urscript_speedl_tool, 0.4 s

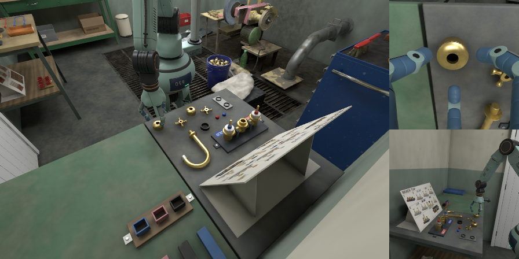R -162 542 589, 0 100 -1, 100 0 10, 60, tips 0 -38 147, 33 19 147, -33 19 147. Base. Camera 600, 0 72 69, 100 0 0

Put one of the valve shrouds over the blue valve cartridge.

speedl(in_tool([-0.001, -0.006, 0.085, 0.01, 0.03, 0.02]), a=5)
rq_move(150)
set_thumb([0.000, 0.008, 0.000])
set_index([-0.006, -0.004, 0.000])
set_middle([0.006, -0.004, 0.000])
set_base([0.000, 0.000, 0.000])
